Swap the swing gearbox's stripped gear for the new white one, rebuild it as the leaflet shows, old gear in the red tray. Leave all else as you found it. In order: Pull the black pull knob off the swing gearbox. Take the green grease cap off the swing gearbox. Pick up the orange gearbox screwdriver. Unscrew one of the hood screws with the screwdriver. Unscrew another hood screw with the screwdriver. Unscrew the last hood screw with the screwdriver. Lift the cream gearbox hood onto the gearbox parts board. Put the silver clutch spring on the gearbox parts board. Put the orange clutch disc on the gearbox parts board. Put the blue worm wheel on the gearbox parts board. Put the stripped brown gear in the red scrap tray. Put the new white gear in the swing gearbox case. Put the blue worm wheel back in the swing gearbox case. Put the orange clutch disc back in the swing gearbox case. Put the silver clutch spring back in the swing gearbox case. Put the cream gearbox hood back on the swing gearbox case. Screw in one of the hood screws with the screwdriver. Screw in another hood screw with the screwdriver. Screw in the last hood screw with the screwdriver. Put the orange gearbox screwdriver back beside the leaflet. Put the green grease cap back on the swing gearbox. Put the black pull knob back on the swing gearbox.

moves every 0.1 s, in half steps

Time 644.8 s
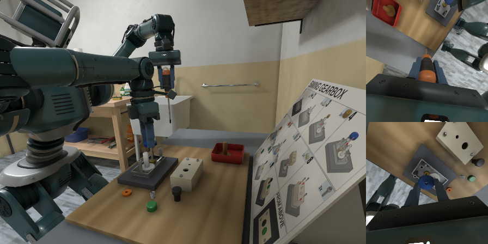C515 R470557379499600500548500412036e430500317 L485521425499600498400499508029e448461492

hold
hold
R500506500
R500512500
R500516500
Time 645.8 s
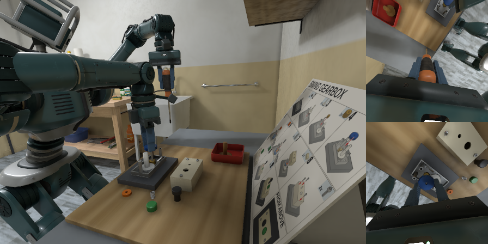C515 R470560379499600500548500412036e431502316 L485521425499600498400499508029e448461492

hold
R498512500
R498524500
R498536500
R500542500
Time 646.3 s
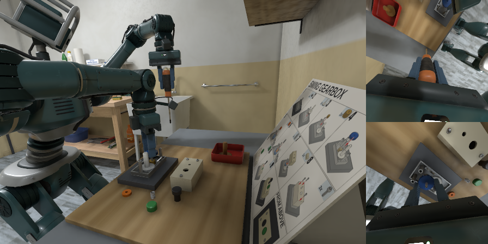C515 R470566379499600500548500412036e431504316 L485521425499600498400499508029e448461492

R500536500
R500522500
R498510500
hold
hold
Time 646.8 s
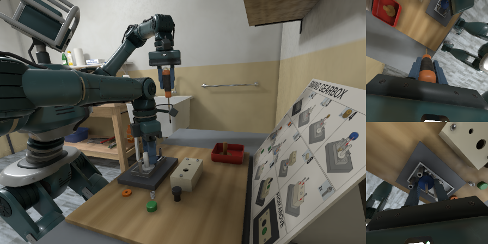C515 R470570379499600500548500412036e431507316 L485521425499600498400499508029e448461492

R500502498500500500510
R500502500500500500506
R500496500
R500478500
R500458500
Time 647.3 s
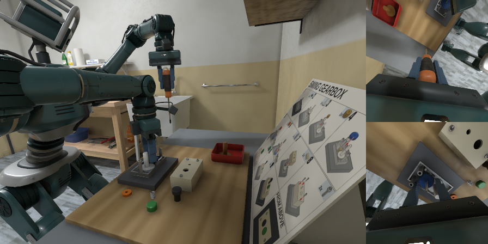C515 R470567379499600500548500412042e431506316 L485521425499600498400499508029e448461492

R498440498500498500500
R499430494500496500500
R490452477500484502500
R483482460500472502500e470490469
R480496450500466500500
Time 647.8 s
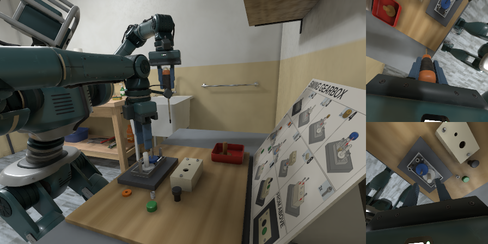C515 R468555373499600500561501421042e427501313 L485521425499600498400499508029e448461492

R478500448500464500500
R478502448500464500500
R478500448500464500500
R478500448500464500500
R478502450500464502500
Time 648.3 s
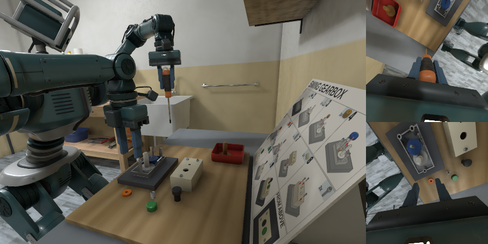C515 R461556358500600500584501446042e415503302 L485521425499600498400499508029e448461492

R480512452500466502500
R482526456500470500500
R488536473500482500500
R497540492
R502526500
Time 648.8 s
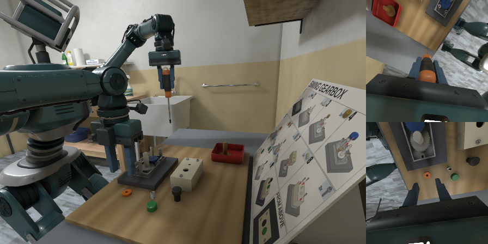C515 R458564351499600500593501462042e408508297 L485521425499600498400499508029e448461492

R500510500
hold
R500500500
hold
hold
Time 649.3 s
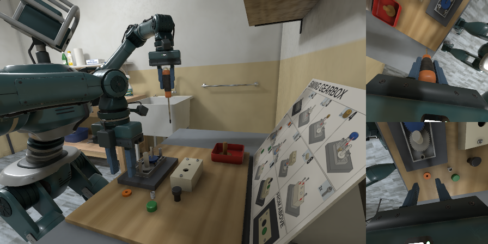C515 R458564351499600500593501462042e408509297 L485521425499600498400499508029e448461492

hold
R500512500500500500494
R500528500
R500548500e502510500
R502556502
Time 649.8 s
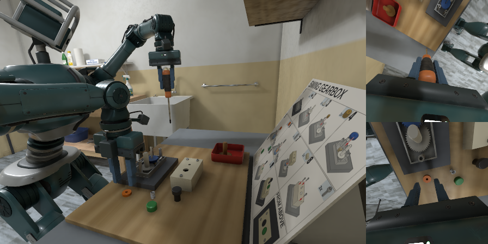C515 R458572351499600500593501462036e408510297 L485521425499600498400499508029e448461492

R502548502
R500536500
R500518500
hold
R500500500
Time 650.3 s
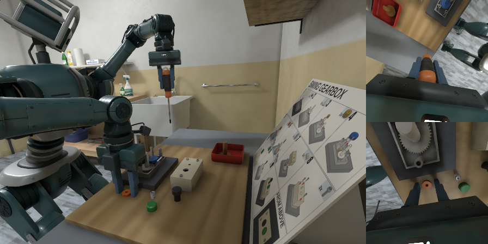C515 R459578351499600500593501462036e409513297 L485521425499600498400499508029e448461492

hold
R500500500500500500464
hold
hold
hold
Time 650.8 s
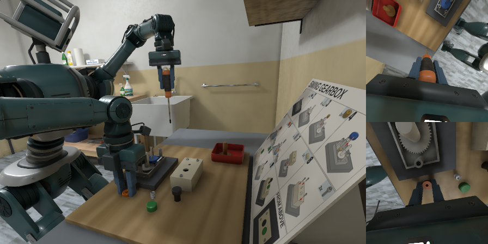C515 R459578351499600500593501462023e409513297 L485521425499600498400499508029e448461492

R500496500
R500480500
R500458500
R500430502
R503412508
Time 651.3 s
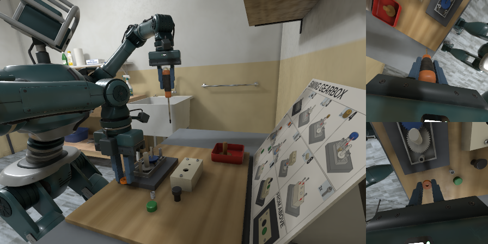C515 R459566352499600500593501462023e408510297 L485521425499600498400499508029e448461492

R515418531
R527438560
R535466581e570470554
R539490590
R537500583
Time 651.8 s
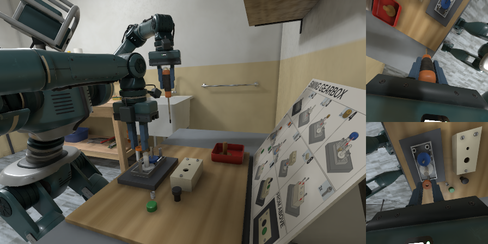C515 R467555370498600500593501462023e423502308 L485521425499600498400499508029e448461492

R532502571
R520506548500500498500
R510512525
R505510508
hold
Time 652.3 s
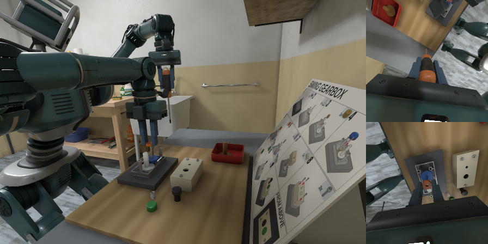C515 R471557379499600500593501462023e431503317 L485521425499600498400499508029e448461492

R500500500
hold
R500500500
hold
hold
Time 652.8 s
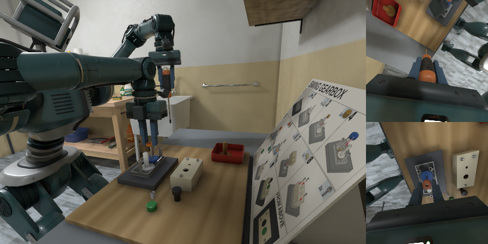C515 R471557379499600500593501462023e431503317 L485521425499600498400499508029e448461492

R500504502
R502510502
R502514502
R500514500
hold
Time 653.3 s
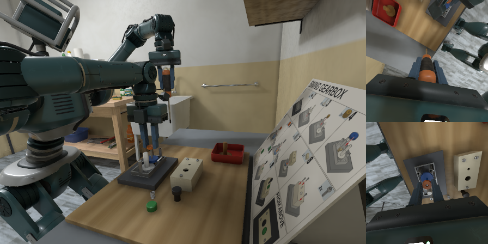C515 R472560380499600500593501462023e432504318 L485521425499600498400499508029e448461492

R500502500
hold
hold
R500518500
R500536500
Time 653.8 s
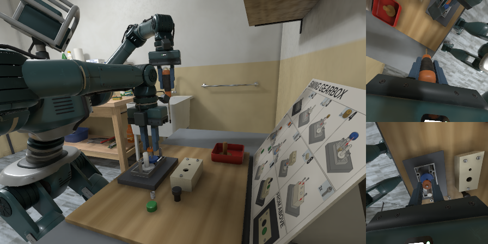C515 R472563380499600500593501462023e432505317 L485521425499600498400499508029e448461492

R500538500
R500532500
R500518500
hold
R500500500
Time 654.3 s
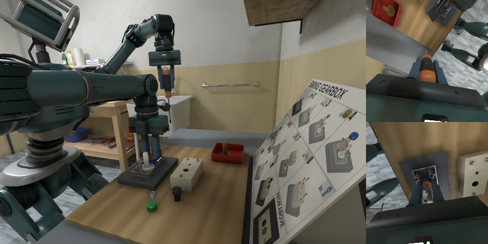C515 R472568380499600500593501462023e432508317 L485521425499600498400499508029e448461492

hold
hold
R500500500500500500513
hold
hold
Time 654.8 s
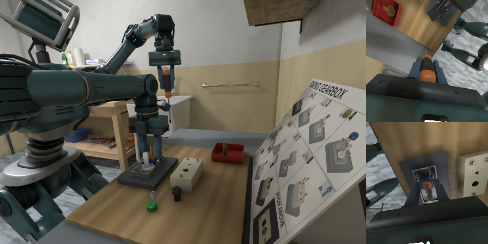C515 R472568380499600500593501462036e432508317 L485521425499600498400499508029e448461492

hold
R500496500
R500480500
R500462500
R500446496
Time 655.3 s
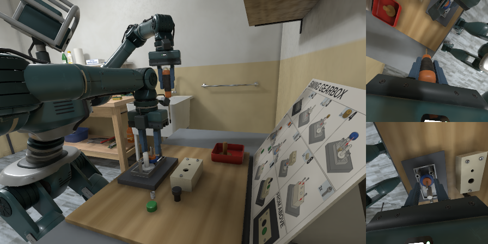C515 R472562380499600500593501462036e432506317 L485521425499600498400499508029e448461492

R501444486
R505464460e480482480
R508486434e469490467
R511496419
R512500411
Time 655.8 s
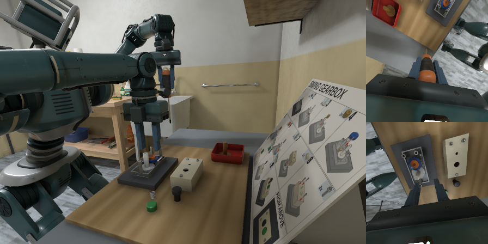C515 R474555364499600500593501462036e425502310 L485521425499600498400499508029e448461492

R511502413
R511506419
R510520433
R506532450
R502536474
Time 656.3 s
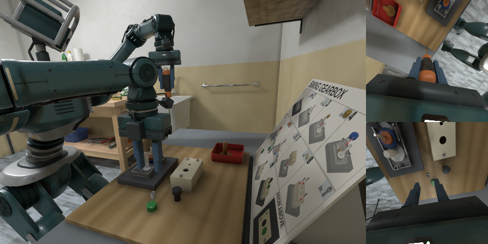C515 R476560346499600500593501462036e417506302 L485521425499600498400499508029e448461492

R501532492
R500518500
R500508500
hold
hold
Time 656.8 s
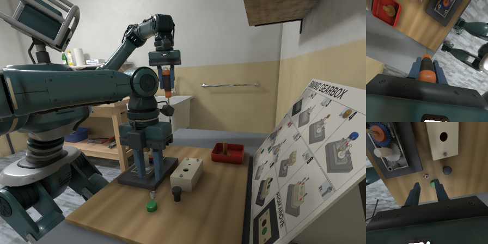C515 R476564346499600500593501462036e416508302 L485521425499600498400499508029e448461492

hold
R500512502500500500492
R502528502
R502546502
R500556502
